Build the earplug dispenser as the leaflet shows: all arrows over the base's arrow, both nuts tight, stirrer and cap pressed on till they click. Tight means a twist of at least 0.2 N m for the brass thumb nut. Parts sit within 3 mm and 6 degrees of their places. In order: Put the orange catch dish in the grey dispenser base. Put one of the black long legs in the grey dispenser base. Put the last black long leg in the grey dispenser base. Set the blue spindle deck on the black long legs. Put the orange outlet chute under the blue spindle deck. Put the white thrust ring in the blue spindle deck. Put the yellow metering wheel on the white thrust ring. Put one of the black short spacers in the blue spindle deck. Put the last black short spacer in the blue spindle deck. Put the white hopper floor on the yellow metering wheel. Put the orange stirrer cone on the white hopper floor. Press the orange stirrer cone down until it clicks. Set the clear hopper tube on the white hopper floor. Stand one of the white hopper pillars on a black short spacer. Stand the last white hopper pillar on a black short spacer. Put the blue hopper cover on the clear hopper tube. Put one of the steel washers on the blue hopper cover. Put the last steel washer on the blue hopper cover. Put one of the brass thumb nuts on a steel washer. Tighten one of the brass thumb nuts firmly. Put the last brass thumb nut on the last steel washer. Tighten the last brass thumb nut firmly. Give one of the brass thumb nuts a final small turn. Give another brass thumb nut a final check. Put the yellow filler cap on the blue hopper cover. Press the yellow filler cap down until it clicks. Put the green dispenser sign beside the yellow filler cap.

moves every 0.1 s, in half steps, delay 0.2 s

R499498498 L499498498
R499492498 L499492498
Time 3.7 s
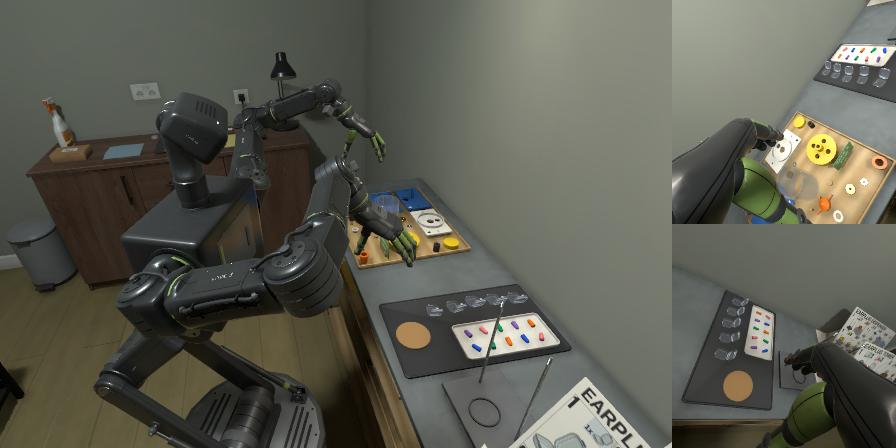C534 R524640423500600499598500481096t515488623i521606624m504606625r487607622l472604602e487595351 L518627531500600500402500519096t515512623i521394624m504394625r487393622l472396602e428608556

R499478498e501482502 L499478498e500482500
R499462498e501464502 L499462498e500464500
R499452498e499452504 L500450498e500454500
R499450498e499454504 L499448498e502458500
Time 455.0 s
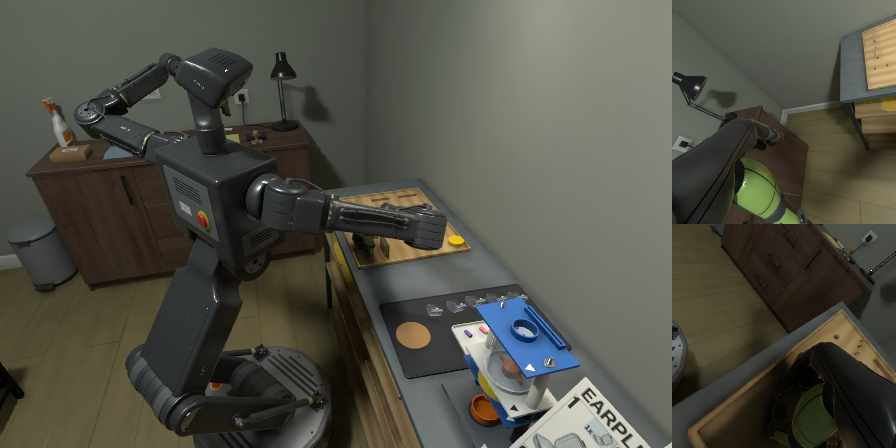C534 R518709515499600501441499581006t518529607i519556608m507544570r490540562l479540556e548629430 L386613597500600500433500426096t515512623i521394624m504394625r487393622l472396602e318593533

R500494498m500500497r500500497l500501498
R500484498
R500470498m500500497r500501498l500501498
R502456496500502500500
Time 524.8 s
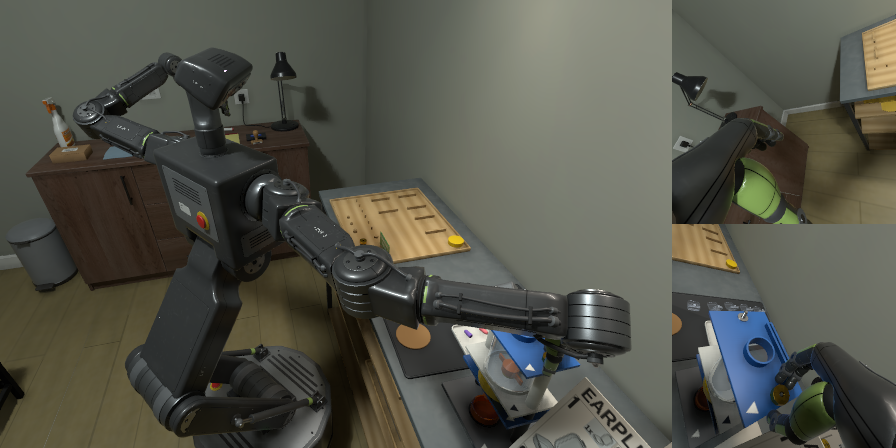C534 R586641351498600502561499579032t514523624i524570625m506571625r490540566l479539560e509604360 L386612596500600500433500426096t515512623i521394624m504394625r487393622l472396602e318593533

R498498502500534500500i500495500m500495500
R498498502498564502500t500503500i500495500m500495500e425480469
R498498502496588502500i500495500m500495500
R498498504498596502500t500503501i499500500m500501500
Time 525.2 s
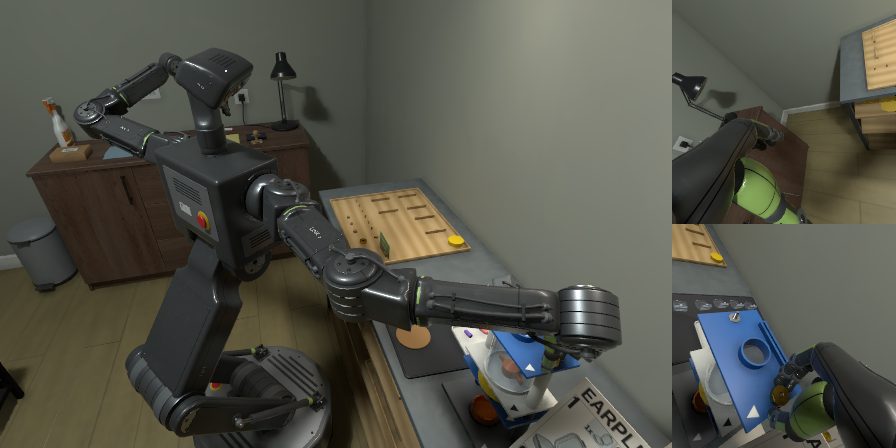C534 R586642351497600502575501566024t515527624i524565625m506565625r490540566l479539560e500603356 L386612597500600500433500426096t515512623i521394624m504394625r487393622l472396602e318593533

R498498504498592500500t500503500
R500498502498588500500t500499500i499498499m500498499
R500498502498584500500t500506498i500493498m500493498r500500499l500500499
R500498504498582500500t501512496i499489497m500490497r500500497l501500497
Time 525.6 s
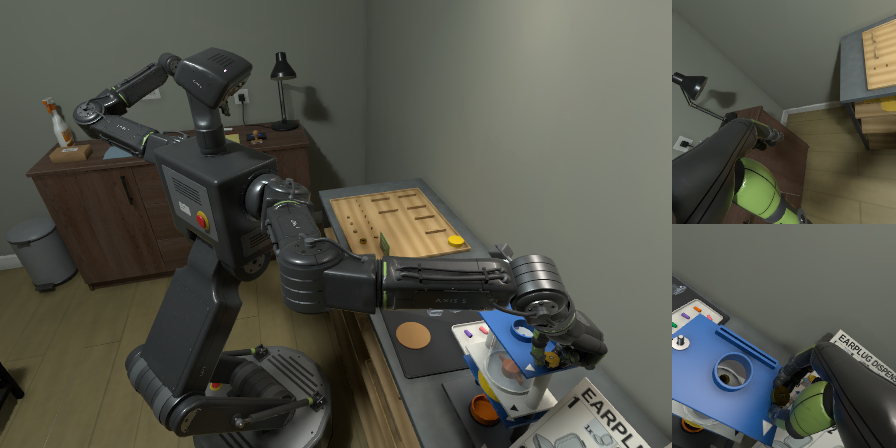C534 R586642352497600502600503503021t515529625i524565626m506566626r490540566l479539560e488589355 L386612597500600500433500426096t515512623i521394624m504394625r487393622l472396602e318593533

R500498504498582502500t501517495i498488497m500489496
R500498504498584502500t502516495r500500497
R500498502498590502500r500500497l501501497
R500498502498598502500e572464559
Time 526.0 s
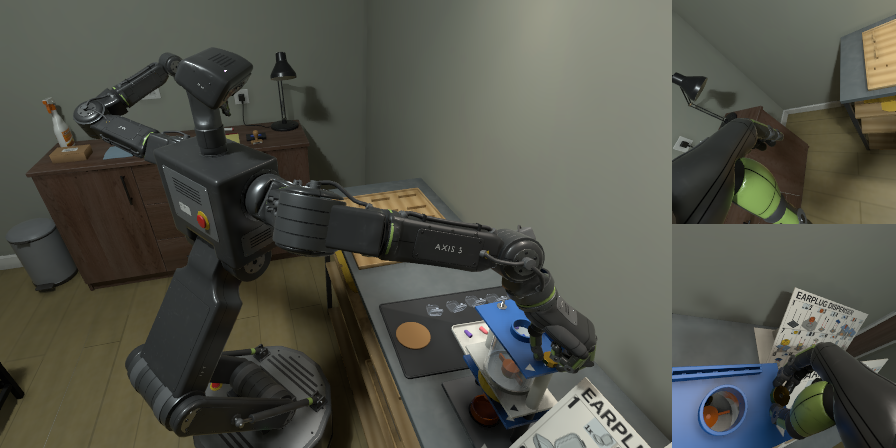C534 R586642352497600502583503445017t515531624i524563625m506563625r490540563l479539557e494571364 L386612597500600500433500426096t515512623i521394624m504394625r487393622l472396602e318593533

R502498502498606502500r500500497
R502498504498606502500r500500497l500500498
R502498502498606502500
R502498502498606504500r500501497l500500498
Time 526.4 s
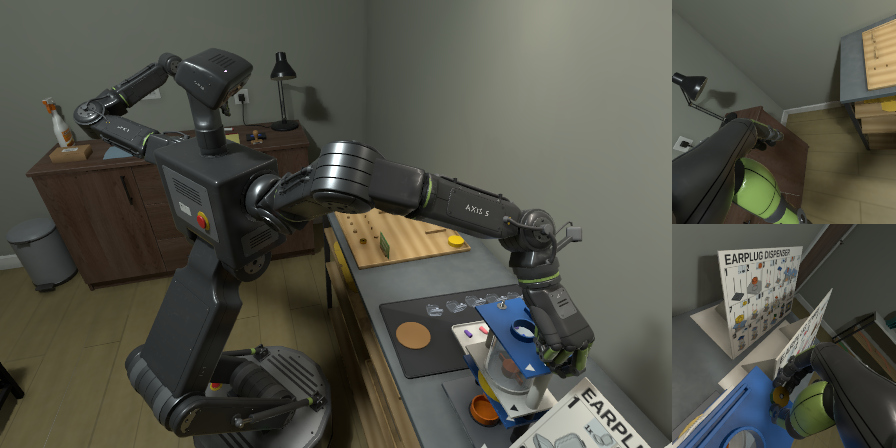C534 R586642351498600502525502403017t515530624i524562626m506563625r490540560l479540554e510568376 L386612597500600500433500426096t515512623i521394624m504394625r487393622l472396602e318593533

R500498502500582502500
R500498502500540500500
Rt504517495r499501499l500501499
hold
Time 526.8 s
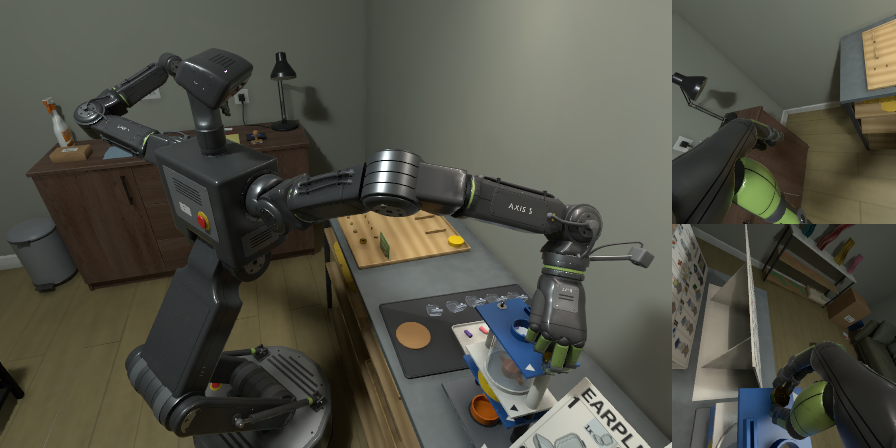C534 R586642351498600502460501408017t514530624i524562625m506563625r490540557l479540552e523575381 L386612597500600500433500426096t515512623i521394624m504394625r487393622l472396602e318593533

hold
R500498504500498500500t501509498i499495499m500496499
R500498504500494500500t499500500i500499500m500501500r501500500l500499500
R500498502500488500500t499498500i500502500m500502500
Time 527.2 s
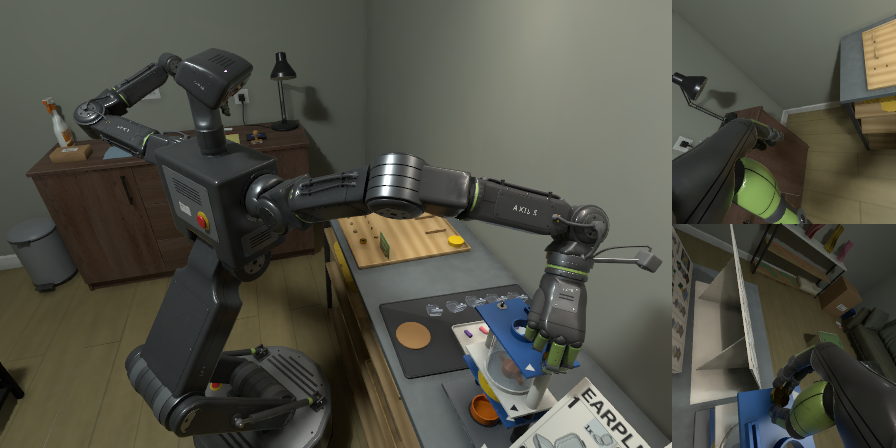C534 R586642351498600502459501409017t515530624i524562626m506562625r490541557l478541551e523575381 L386612597500600500433500426096t515512623i521394624m504394625r487393622l472396602e318593533

R500498502500476500500t499496500i500504500m500504500
R500498502502442500500t500493500i499508500m500507500r500499502l501500502e456466484
R500498502502410498500i499507499m500507499l501500503
R496496502502396498500t501497500i500504499m500504499r499499506l500499503
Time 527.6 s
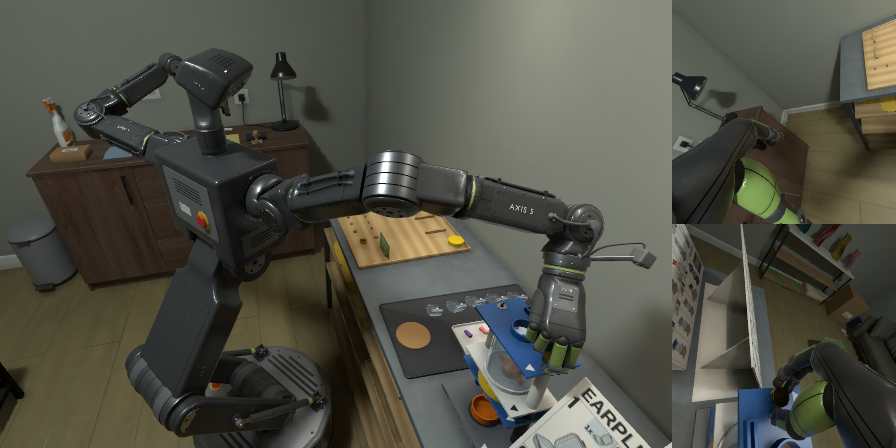C534 R586642351497600502482502402026t514526624i524567626m506567626r491541557l478540552e518571379 L386612597500600500433500426096t515512623i521394624m504394625r487393622l472396602e318593533

R496496502502394498500m500501500l500499505
R498498502502392498500r500500503
R500500502502394498500r500500502l501500503e422522445
R500500500502404496500m500499500r500500502
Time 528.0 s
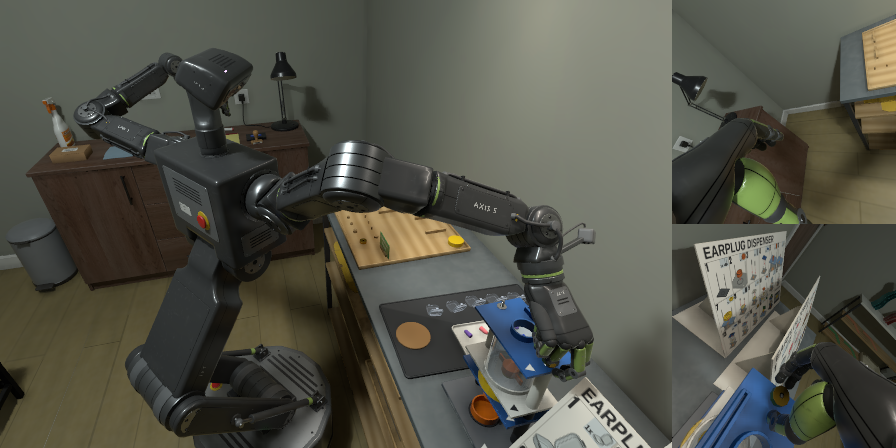C534 R586642352497600502548504413033t515523624i524571625m506571625r490540562l478539556e500568369 L386612597500600500433500426096t515512623i521394624m504394625r487393622l472396602e318593533

R502498500502412496500l500500502
R502498500500416498500r500500502
R500498502500418498500
R500500502502418498500
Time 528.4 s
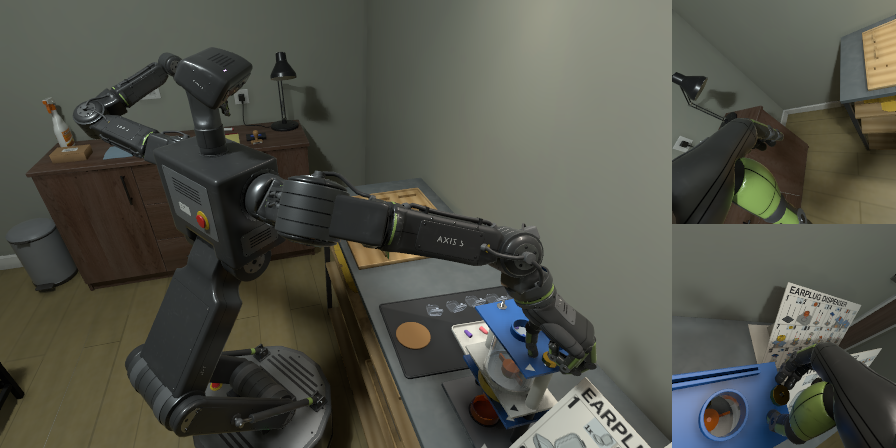C534 R586642352498600502594503465032t515523624i524571625m506570625r490540564l479539559e489580358 L386612597500600500433500426096t515512623i521394624m504394625r487393622l472396602e318593533

R502500500502414500500
R502498500500408498500
R502498502500408498500
R500498502500410498500
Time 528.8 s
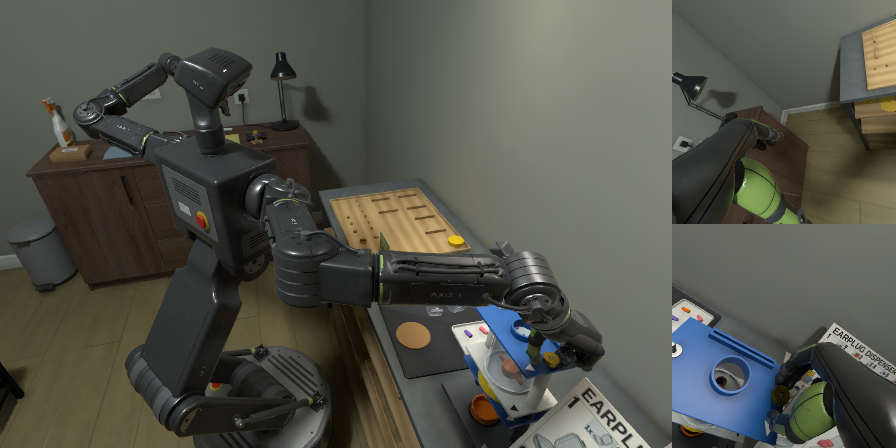C534 R586642351497600503596502527032t515523624i524571625m506570625r490540565l478539560e493599354 L386612597500600500433500426096t515512623i521394624m504394625r487393622l472396602e318593533

R500498502500418498500
R500498502500448498500
R500500502500480500500
hold
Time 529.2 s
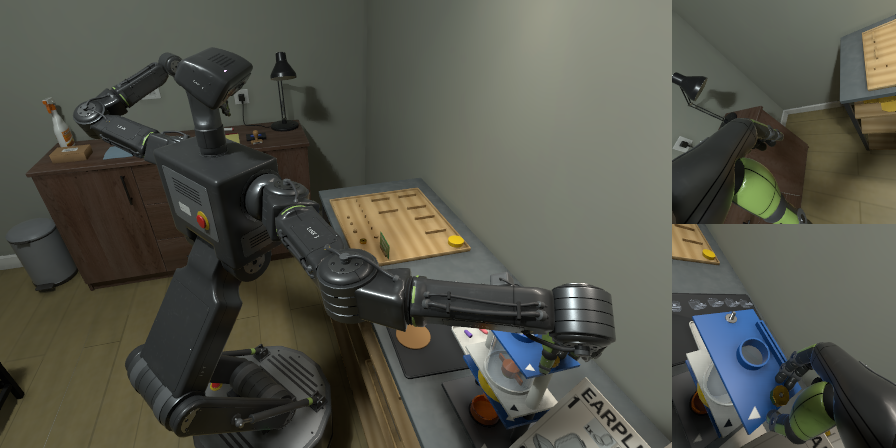C534 R586642352498600502563499578032t515523624i524571625m506570625r490540565l478539560e509604360 L386612597500600500433500426096t515512623i521394624m504394625r487393622l472396602e318593533

hold
hold
hold
R500498504498504500500t500504500i500496500m500495500
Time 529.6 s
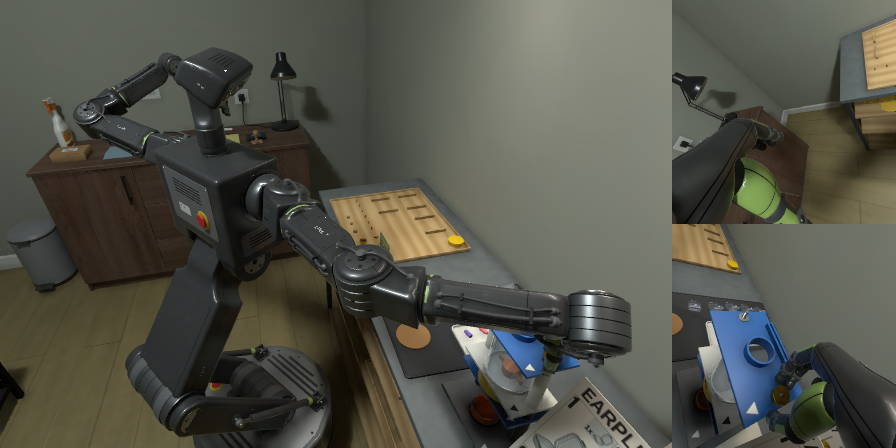C534 R586642351498600502560499580032t515523624i524571625m506570625r490540565l478539560e510604360 L386612596500600500433500426096t515512623i521394624m504394625r487393622l472396602e318593533

R500498504498510500500
R498498502500520502500t500504500m500495500
R498498502500532502500t500503500i500496500m500495500
R500498502498560500500t500503500i500496500m500495500e431482470
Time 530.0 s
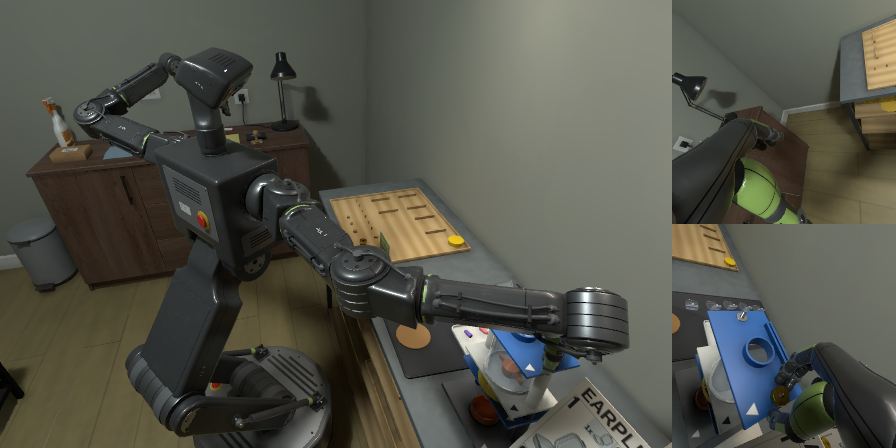C534 R586642351498600502564500577025t515526624i524567625m506566625r490540565l478539560e507604359 L386612597500600500433500426096t515512623i521394624m504394625r487393622l472396602e318593533

R500498502498586502500t500503500m500500499
R496496504498594502500t500499500i500496500
R496498504498592500500t500503500i499499500m500496499
R500498502498588500500t501509498i498496499m500492498r500501498l501501498
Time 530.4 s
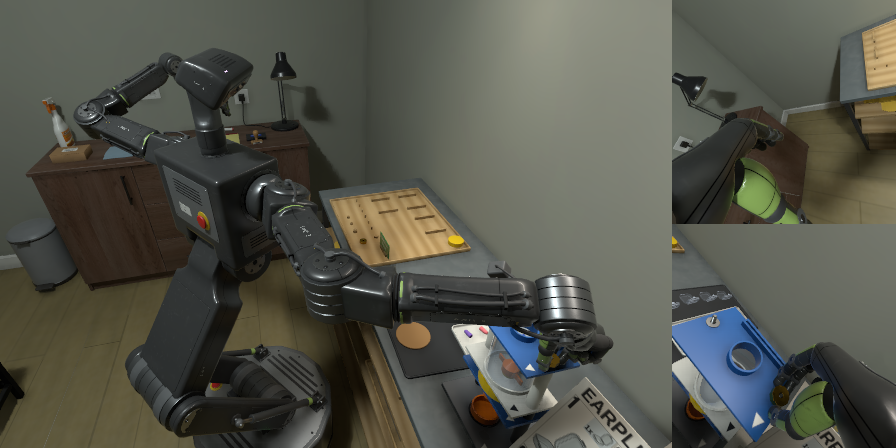C534 R586642352497600502593502537021t515529624i524564625m506565626r490540565l478539560e492597354 L386612596500600500433500426096t515512623i521394624m504394625r487393622l472396602e318593533

R500498500498584500500t501516495i498493497m499488496r500500497
R500498502498582502500t502517495i499491497l501500497
R500498502498584502500m499488496r500500497l501500497
R500498502496584502500t501516495i499491498r500500497
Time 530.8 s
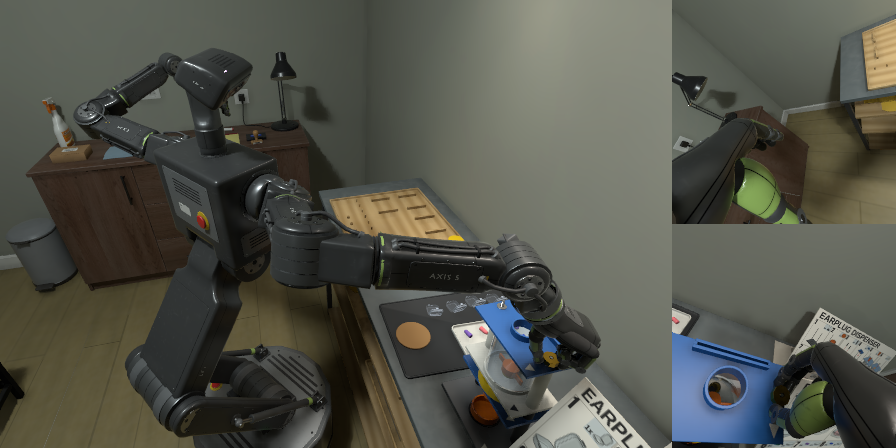C534 R586642352497600503597503474018t515531624i524564625m506564625r490540563l479540558e489579359 L386612597500600500433500426096t515512623i521394624m504394625r487393622l472396602e319593533

R500498502496590502500m500489496l500500498e560438563
R502498504498598502500r500500497l500500498
R502498502498606502500
R502498502498608502500t500517494r500501497l500501498
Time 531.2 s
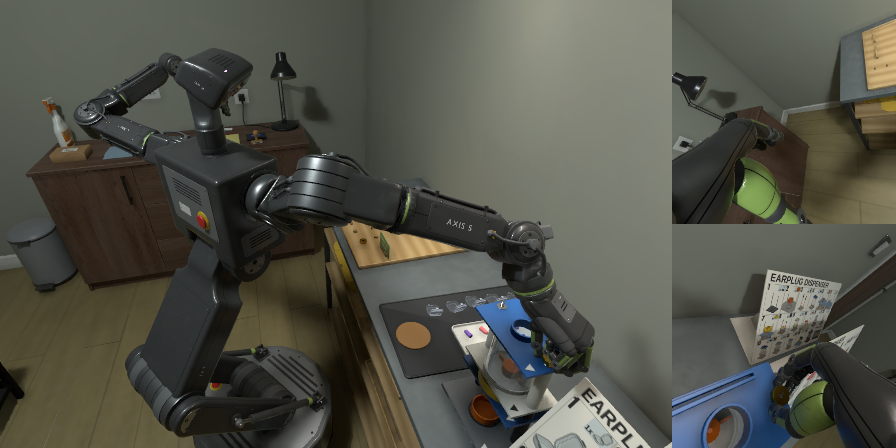C534 R586642352497600502561503421018t516531624i524563625m506563626r490540560l479540555e501566372 L386612597500600500433500426096t515512623i521394624m504394625r487393622l472396602e318593533

R502498502498606502500
R502498502498606502500
R500498502498584502500r499501499l500501498e567542534
R498498502500544502500
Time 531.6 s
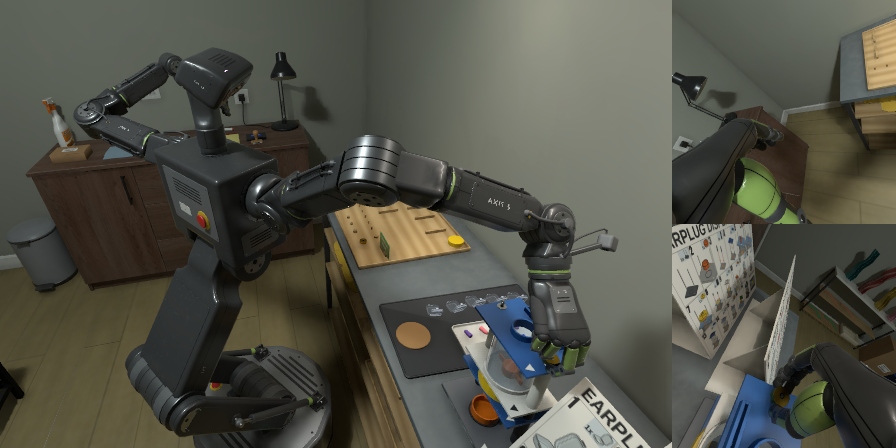C534 R586642351498600502476501403017t514530624i524562625m506563626r490541557l479540553e520571381 L386612597500600500433500426096t515512623i521394624m504394625r487393622l472396602e318593533

Rt503515495i499495498m499490496
Rt502512497i499497499m500491497r500501499l500501499
Rt502512497
Rt501507498i499498499m500495498
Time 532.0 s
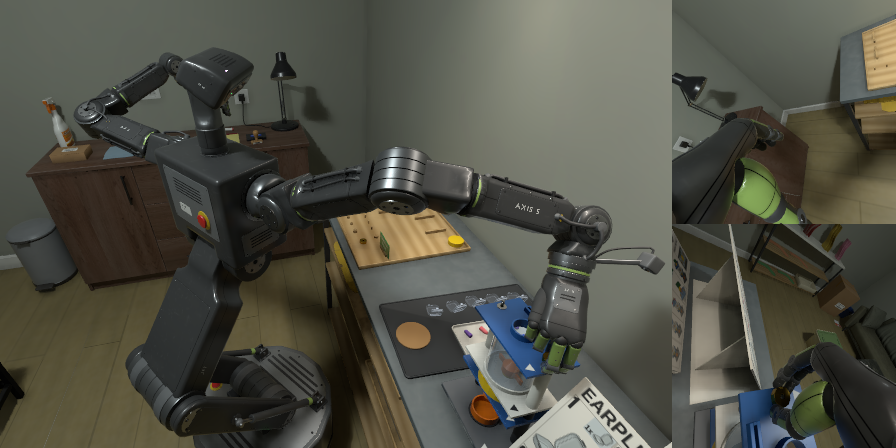C534 R586642351497600502458501409018t515530624i524562625m506563626r490541557l478542551e524574383 L386612597500600500433500426096t515512623i521394624m504394625r487393622l472396602e318593533

R498498502500498500500t500501500i500499500m499500500r500499501l500499500
R498498502500492500500t499498500i500501500m499502500
R498496502500484500500t499497500i500503500m500504500
R498496502500462498500t500494500i500507500m500508500r500500502l501500501
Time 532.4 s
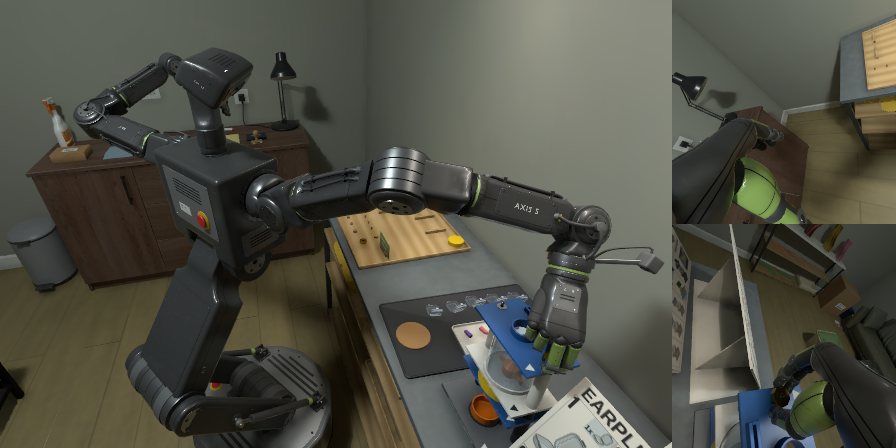C534 R586642351497600502459501409020t515528624i524563625m506564626r490541556l478542551e523574383 L386612597500600500433500426096t515512623i521394624m504394625r487393622l472396602e318593533

R498496502500428498500i500507500m500506499r500500504l501498503
R498496502502402498500t501497500i500505500r500499503l501498505
R498498502502394498500i500501500r500499506l500499503e414470458
R498498502502394496500l500500502
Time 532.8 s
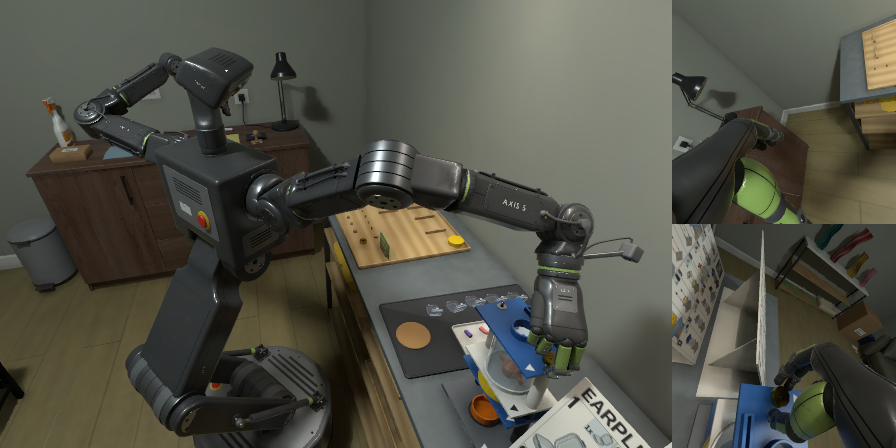C534 R586642351497600502508502400033t515523624i524570625m506571625r490541560l478539554e512567378 L386612597500600500433500426096t515512623i521394624m504394625r487393622l472396602e318593533

R498498502502394496500r500500504l500500502
R500498502502396498500
R502500500502408498500r500500502
R502498500502414498500l501500502
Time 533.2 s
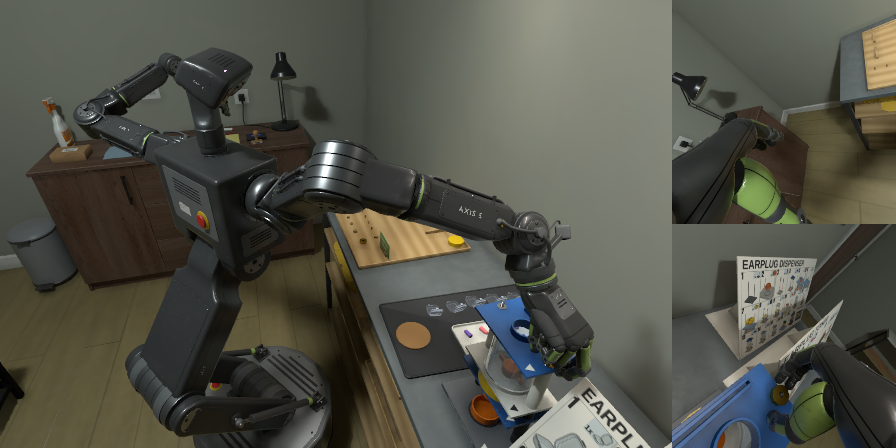C534 R585642352497600502576504436033t515523624i524570625m506571625r490540565l478539557e495569366 L386612597500600500433500426096t515512623i521394624m504394625r487393622l472396602e318593533

R502498500500416498500
R500498500500418498500
R500500500502416498500l500500502
R502500502502410498500l500500501
